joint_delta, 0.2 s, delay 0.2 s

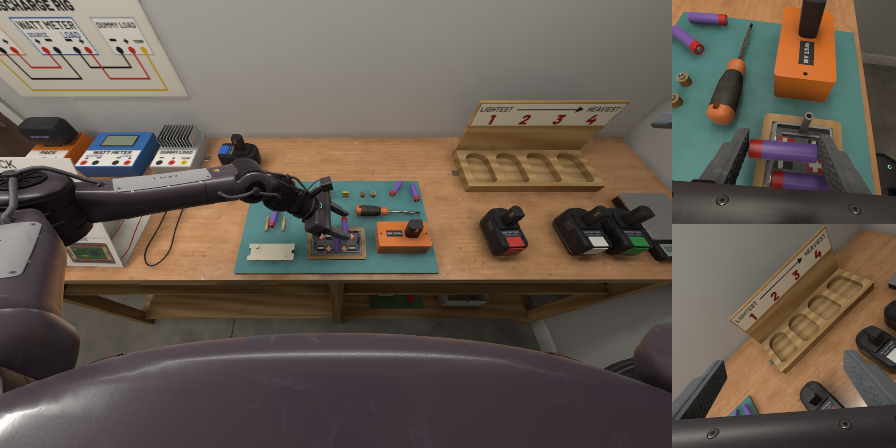R joints 149 -5 96 130 73 -8 4, 400 -517 1286, 80 -21 -56, -49 -77 -41, 110. L joints 75 39 -102 96 -31 11 -123, 476 -26 958, 3 -72 -69, -100 -4 0, 64. Torso joints 832. Base. Head 0 58. Camera 124 -1 1528, 53 0 -85, 0 -100 0

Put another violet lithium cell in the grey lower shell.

L481474492506511479492494 B500500500 E499500
